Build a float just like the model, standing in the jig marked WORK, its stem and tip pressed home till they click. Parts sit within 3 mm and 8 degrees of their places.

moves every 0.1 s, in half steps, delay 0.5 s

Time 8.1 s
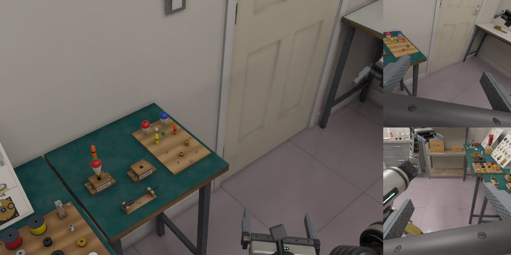C541 R626665472428520433431480569110e700714487 L546667376511523597599499489110e552724307

hold
B501500503
B505500511
B511500523
B516501535
R498500501 B520501545
R498500499 L499500498 B524501554
B528501562
B531502569
B533502573
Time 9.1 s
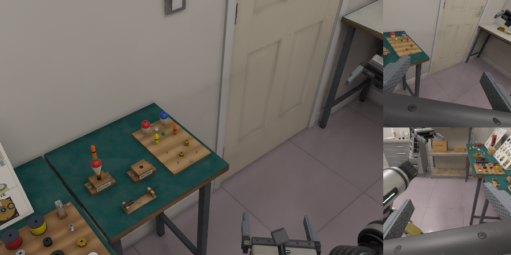C541 R620665474431520430427480566110e695714491 L545667374507523597600499493110e554724306

B535502576
L500500500 B535503578
R498500501 B535503578
B534503575
B532502571
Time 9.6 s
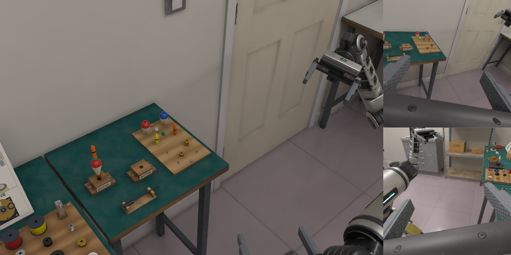C541 R591665478449520416414480548110e663714510 L541667364484523596599499516110e564724299

B529502565
B526501558
B522501549
B517501539
B513500529
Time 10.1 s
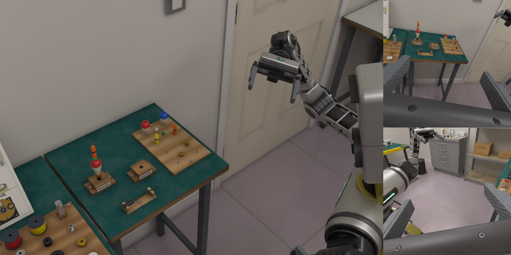C541 R554665473475520405404480521110e613714525 L539667349457523588590499544110e580724294

R502500501 L500500500 B508500518
R503500503 L499500502
hold
hold
hold
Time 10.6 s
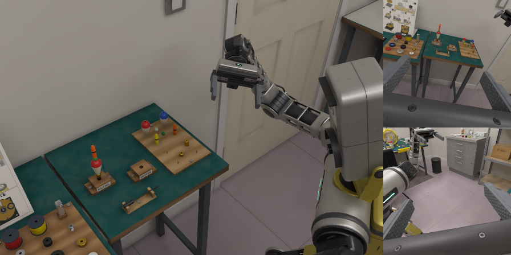C541 R532665464494520402402480502110e577714526 L540667339442523578580499560110e591724294

hold
R498502499500502500460
R487514498503506497460
R471530494507512494460
R450548487511522488460
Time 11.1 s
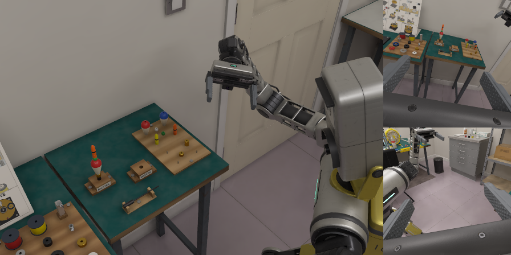C541 R530665463496520402402480500110e572714526 L540667339440523577579499562110e593724294

R433564484514530485476
R425576484518534484500
R420580484518536482500
R420578484518536482500
R420578484518536482500
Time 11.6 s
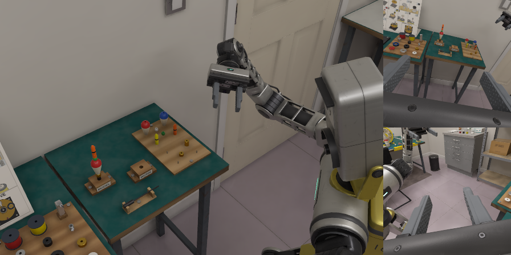C541 R525669462490523403402483507035e572714526 L540667339440523577579499562110e593724294

R421578486520538484500
R421580486520538484500
R421578486518538482500
R423578487518538482500
R428576488518536484500
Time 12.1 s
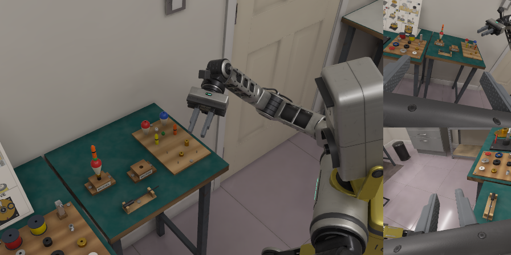C541 R504690458466542416407495536026e572716526 L540667339440523577579499562110e593724294

R432570489516534485500
R445554491513526488500
R463536494510518493500
R482518497505510496500
hold
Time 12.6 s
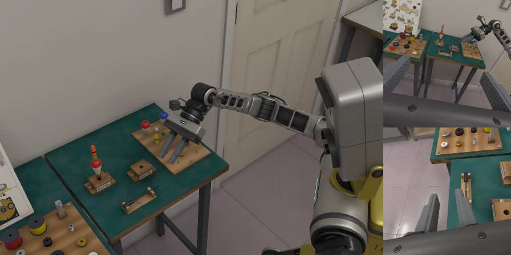C541 R483712454449562440424500565026e566714521 L540667339440523577579499562110e593724294

hold
hold
hold
R490512495
R479528485
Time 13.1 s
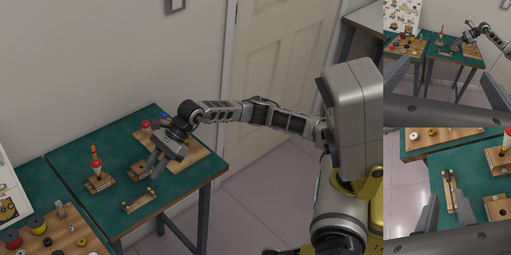C541 R473722452445571456437500577026e559712513 L540667339440523577579499562110e593724294

R467546474
R459558468
R462562471
R470558477
R484544488
R494532495
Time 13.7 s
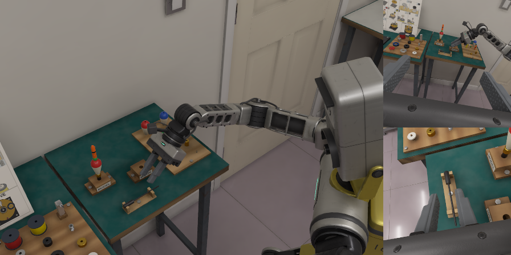C541 R470726450445571456437500577026e557713511 L540667339440523577579499562110e593724294

R500518500
hold
hold
hold
hold
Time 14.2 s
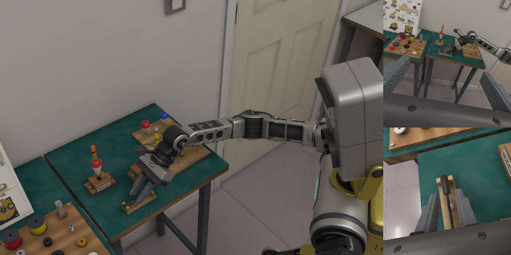C541 R462741444445571455437500577026e554718503 L540667339440523577579499562110e593724294

R500498500500500500474
hold
hold
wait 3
R500482500
R501464502502498499500
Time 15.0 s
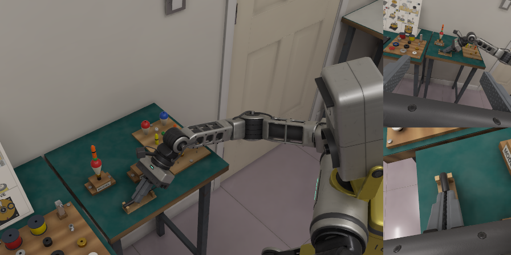C541 R462742444445571455437500577003e554719503 L540667339440523577579499562110e593724294

R500458508515486502500
R503464518531472506500
R505474524540464507500
R503486526545460510500
R502492529546458509500
R503494530548458509500
R503494530548458509500
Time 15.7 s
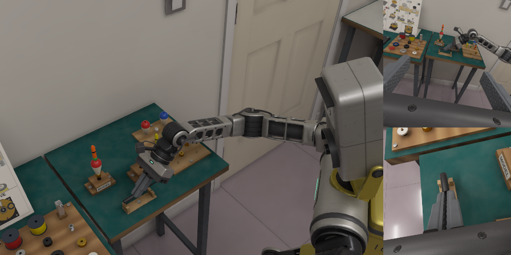C541 R462736445447572456433496575003e553715503 L540667339440523577579499562110e593724294

R503492530549456511500
R501490533549456511500
R501492533548456509500
R501492531548458509500
R500490529548458509500
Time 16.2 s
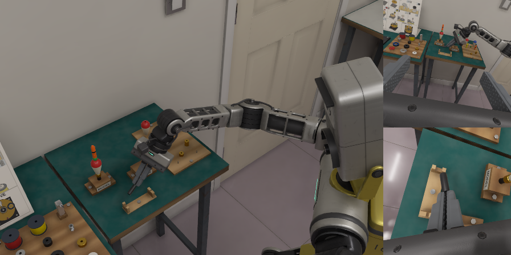C541 R463732452454584471414466537003e550705501 L540667339440523577579499562110e593724294

R501490531548456509500
R501488531548456509500
R499488532549458511500
R498488530546458509500
R498488528546456509500
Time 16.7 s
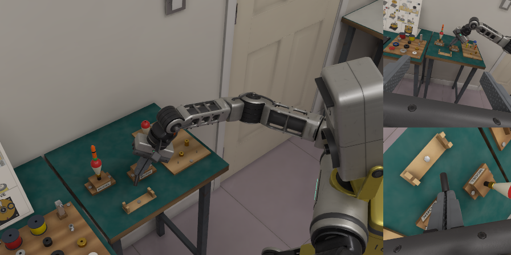C541 R464730461454588492414453481003e550697501 L540667339440523577579499562110e593724294

R498488528548456509500
R497490526546460509500
R497494524540464509500
R499508517529472506500
R501518510518484503500
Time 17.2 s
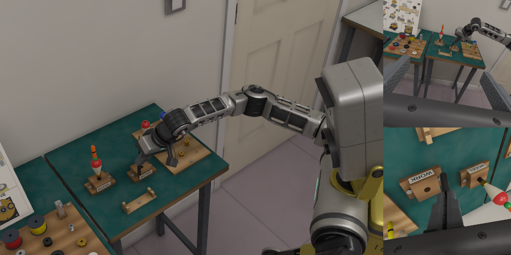C541 R464726469445583511436467430003e552693504 L540667339440523577579499562110e593724294

R499514504509492502500
hold
R500500500
hold
R500502500
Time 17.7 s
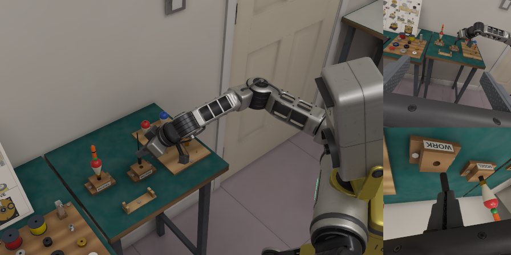C541 R463725476433572520467496406003e556690510 L540667339440523577579499562110e593724294

R502508501
R504516501
R502520501
R501520502
R500518500
R502520499
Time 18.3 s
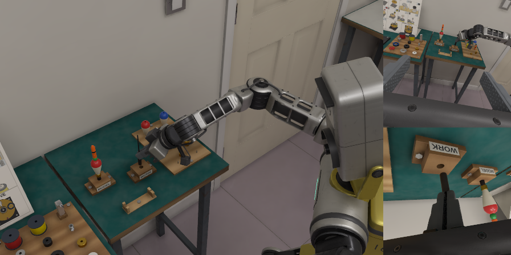C541 R463727476432571520471499404003e556691511 L540667339440523577579499562110e593724294

R500522500
R500522500501500498500
R500524500499500496500
R500532500498500494500
R500544500498500492500
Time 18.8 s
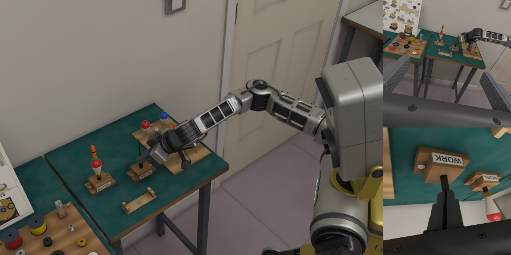C541 R464732477432571520471499404003e556693511 L540667339440523577579499562110e593724294

R500552500497500490500
R500554500
hold
hold
R500538500
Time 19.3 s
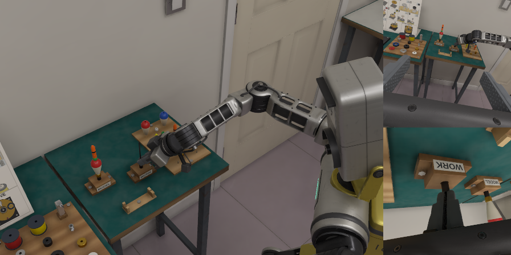C541 R464734477432570521471500404003e556695511 L541667339440522577579500562110e593724294

R500524500498500494500
R500508500499500496500
R500496500499500498500
R500494500500500500500
hold
hold
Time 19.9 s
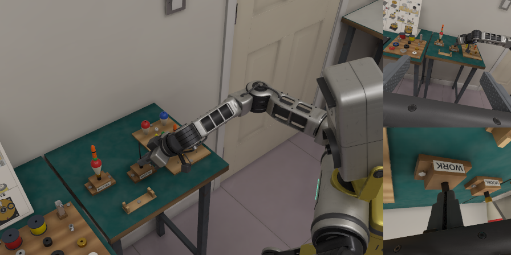C541 R464735477432571521471500404003e556695511 L540668339440522577579499562110e593724294

hold
R500492500500500500523
hold
R502500499
hold
hold
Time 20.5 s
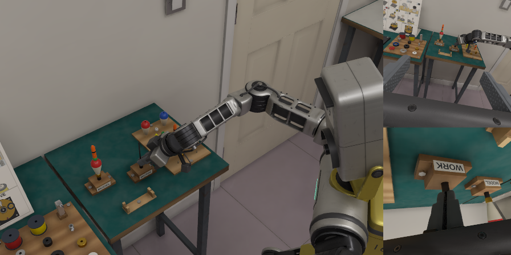C541 R464735477433571521471500404003e556694511 L540667339440523577579499562110e593724294

hold
hold
hold
R512490497
R527476492498502501500
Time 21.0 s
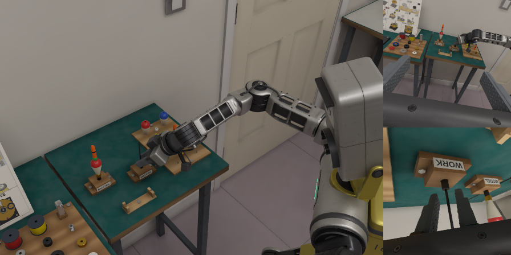C541 R464734477432571521471500404026e556694511 L540667339440523577579499562110e593724294

R542466494487514504500e516492520
R549466498473528508500e520502525
R542478509456544513500
R532492516442558515500
R527502521436564517500
R527502521437564518500
R527502521436566517500
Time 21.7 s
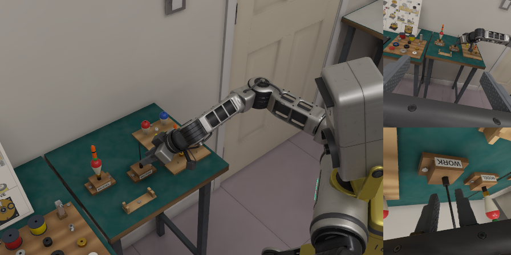C541 R469729475432571520467495406026e558692514 L540667339440523577579499562110e593724294

R525504522436566517500
R525508520436566517500
R527510521436566517500
R527510521436566515500
R527510521436566515500
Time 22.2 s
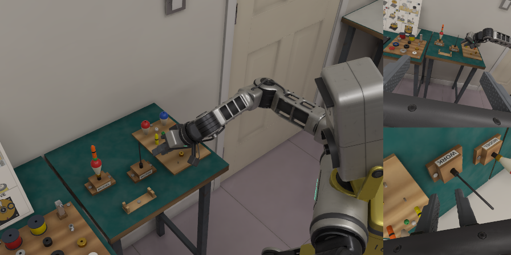C541 R479727479432571519432448448026e564699521 L540667339440523577579499562110e593724294

R525512522436568515500
R525514522436568515500
R527514521437566514500
R526514519437566514500
R525516520439564512500
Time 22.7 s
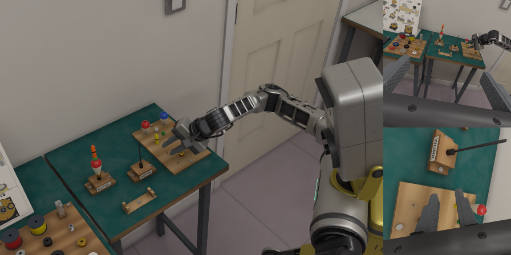C541 R486728485433572517435431532026e571708526 L540667339440523577579499562110e593724294

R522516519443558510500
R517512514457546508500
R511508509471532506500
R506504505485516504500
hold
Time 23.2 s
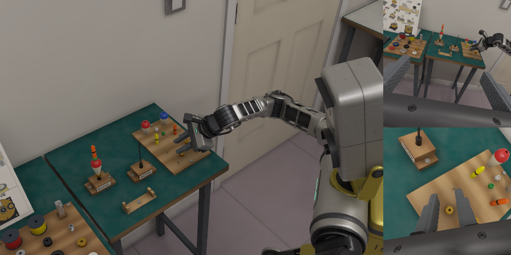C541 R493732491433573516484465592026e578718529 L540667339440523577579499562110e593724294

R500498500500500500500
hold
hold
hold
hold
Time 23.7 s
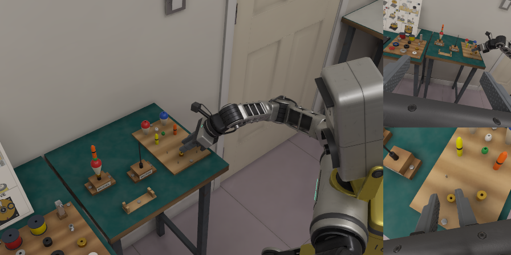C541 R497735494433573514521500598026e583724530 L540667339440523577579499562110e593724294

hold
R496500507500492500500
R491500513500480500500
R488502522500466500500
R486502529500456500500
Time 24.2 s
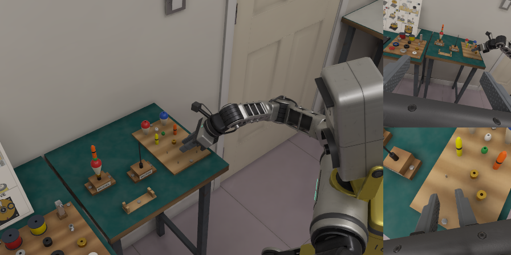C541 R497734494434573514521500598026e583724530 L540667339440523577579499562110e593724294

R483500534499448502500
R481498535499444502500
R482498537501444502500
R484498538501444502500
R486500537501444502500
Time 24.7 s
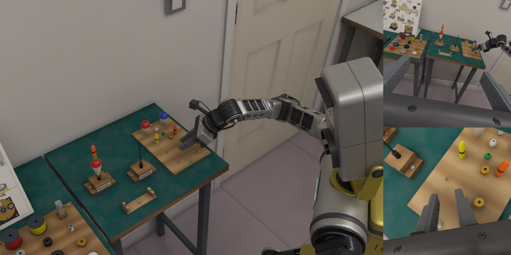C541 R495735497432573505507500600026e587723532 L540667339440523577579499562110e593724294

R485500536501444502500
R487498535501446502500
R489500532502450501500
R491500526502460501500
R495502518500474500500
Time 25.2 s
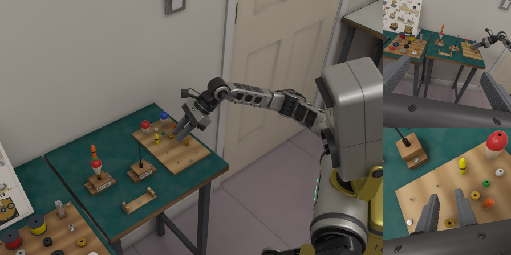C541 R491734507438573471458501591026e591721535 L540667339440523577579499562110e593724294

R499502511500488500500
hold
hold
R495506497502506499496
R490514495502512499500
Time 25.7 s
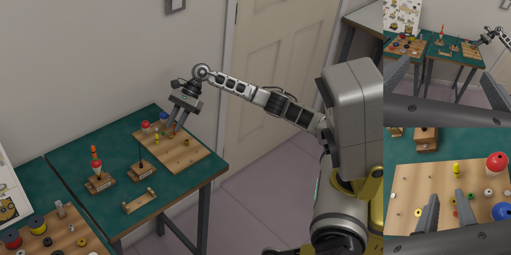C541 R487734516457572446422500562026e578716530 L540667339440523577579499562110e593724294

R491524492500512500500
R491532492500510500500
R494534495500506500500
R498530499
R500518500
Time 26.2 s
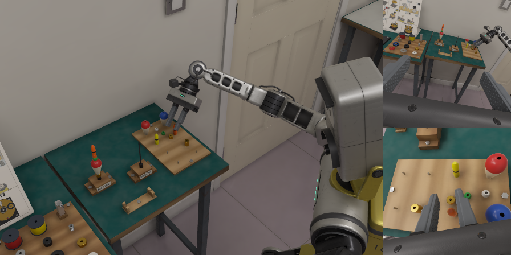C541 R487735517459572444419500559022e576715529 L540667339440523577579499562110e593724294

R500506500
hold
hold
R500500500500502500489
hold
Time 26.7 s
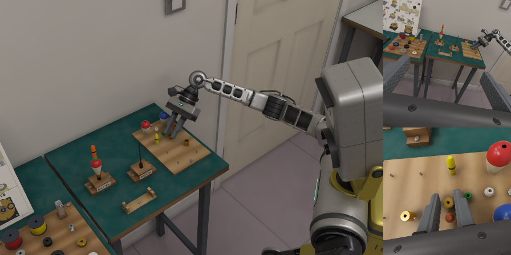C541 R485742515455572447424500565022e578720529 L540667339440523577579499562110e593724294

R500500500500500500500
R500500500500498500494
hold
R500500500500500500504
hold
hold
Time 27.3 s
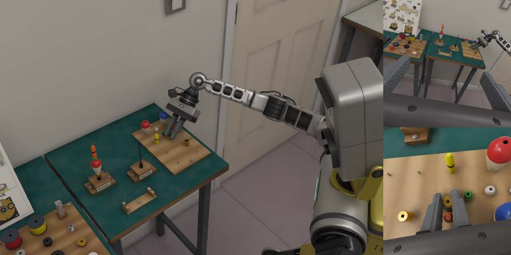C541 R485743515455572448424500565015e579720529 L540667339440523577579499562110e593724294

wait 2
R500482500
R499462498500502500500
R497438490500506500500
R492424481500510500500
R484424461500520500500
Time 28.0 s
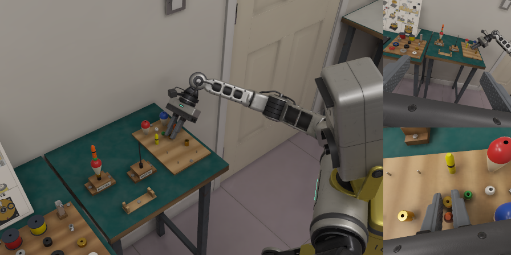C541 R485743515455572447424500565015e578720529 L540667339440523577579499562110e593724294

R476434438500532500500
R470446427500538500500
R470452425498542501500
R469456424498542501500
R470456425500542500500
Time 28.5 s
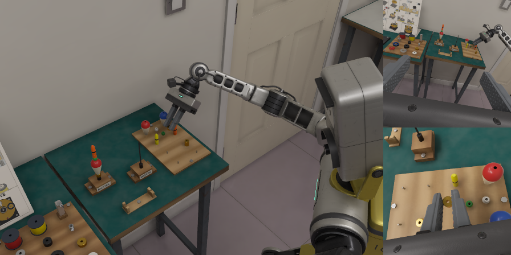C541 R484729512452572450428500569015e577716529 L540667339440523577579499562110e593724294

R470456427500542500500
R474460433498538501500
R480470447498530501500
R488480466500520500500
R496490485500510500500
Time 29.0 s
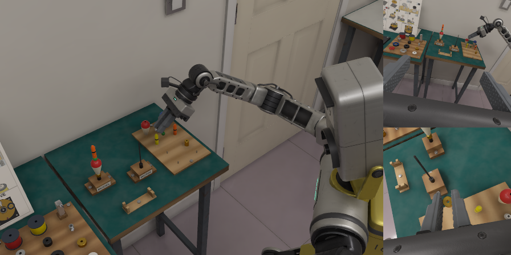C541 R476715493437572471458500591015e572711527 L540667339440523577579499562110e593724294

R498496494
hold
hold
R486502496
R471504494499500498500
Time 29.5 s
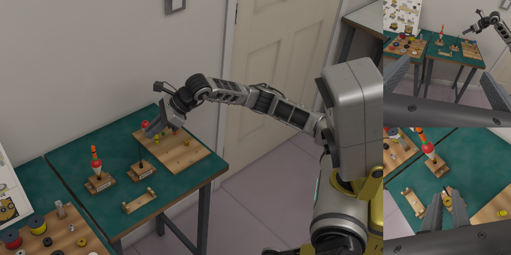C541 R471707478432572489484499599015e562703518 L540667339440523577579499562110e593724294

R462508490
R464510490
R477514494
R491518498
R500520500
R500522500
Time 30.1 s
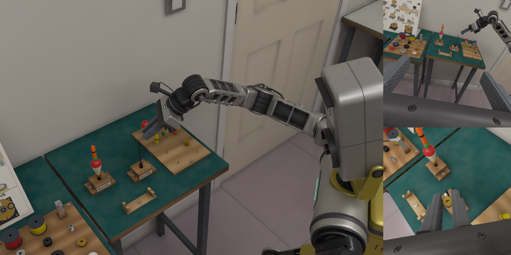C541 R468707478432573489484500599015e559702515 L540667339440523577579499562110e593724294

R500532500
R500546500
R501556502
R500562500
R500562500
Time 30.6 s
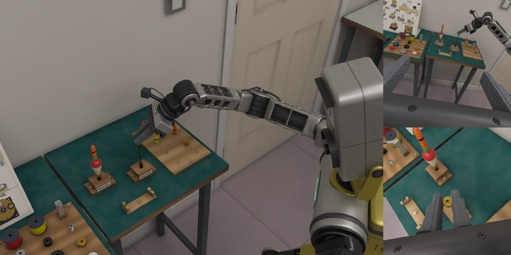C541 R462711476432573489484500599015e557703512 L540667339440523577579499562110e593724294

R500556500
R500544500
R500530500
R500514500
hold
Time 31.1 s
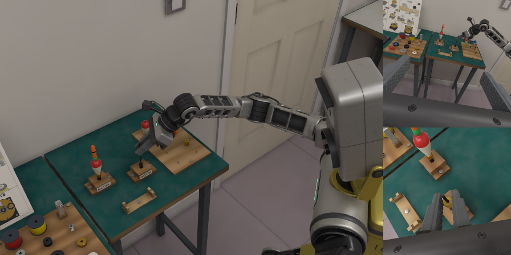C541 R462724476432573489484500599015e559710514 L540667339440523577579499562110e593724294

hold
R500500500500500500529
hold
hold
hold
